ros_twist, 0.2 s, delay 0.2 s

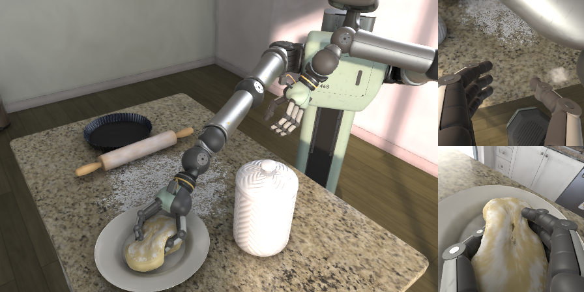R 969 -420 34, 89 -18 -42, -7 -96 27, 46, tips 0 -34 144, 23 24 145, 0 30 147, -23 33 147. L 511 -207 141, 37 -53 -76, -82 -57 0, 58, tips 0 39 145, 23 -36 147, 0 -36 147, -23 -36 147. Camera 1489 -129 686, -81 -21 -55, -26 97 2

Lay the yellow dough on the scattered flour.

right_twist: {linear: {x: -0.001, y: -0.001, z: 0.022}, angular: {x: -0.10, y: -0.01, z: 0.04}}
right_gripper: {position: 0.025}
right_thumb: {thumb_x: 0.000, thumb_y: 0.005, thumb_z: -0.005}
right_index: {index_x: 0.000, index_y: -0.007, index_z: -0.003}
right_middle: {middle_x: 0.000, middle_y: -0.006, middle_z: 0.000}
right_ring: {ring_x: 0.000, ring_y: -0.006, ring_z: -0.002}
left_twist: {linear: {x: 0.002, y: -0.001, z: -0.001}, angular: {x: 0.00, y: 0.00, z: 0.00}}
left_gripper: {position: 0.058}
left_thumb: {thumb_x: 0.000, thumb_y: 0.000, thumb_z: 0.000}
left_index: {index_x: 0.000, index_y: 0.000, index_z: 0.000}
left_middle: {middle_x: 0.000, middle_y: 0.000, middle_z: 0.000}
left_ring: {ring_x: 0.000, ring_y: 0.000, ring_z: 0.000}
